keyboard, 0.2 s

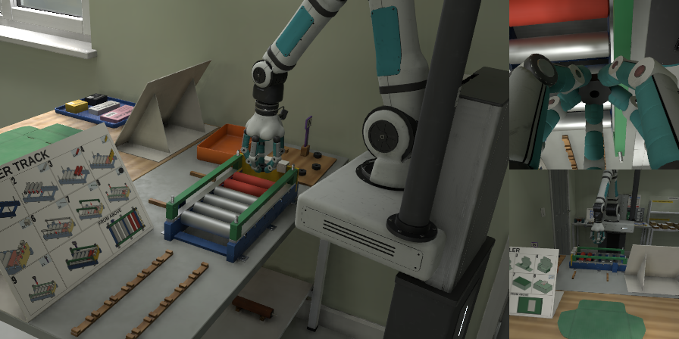R 63 594 1308, 0 100 0, 9 0 -100, 22, tips 0 -18 145, 18 -5 145, 13 15 146, -11 15 146, -17 -7 146. Base. Camera 756, 3 42 91, 100 -7 0

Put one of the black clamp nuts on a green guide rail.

> a12 s41 q18 x14 index 0 -1 0 middle -2 1 0 ring 0 -1 -1 little 0 1 0
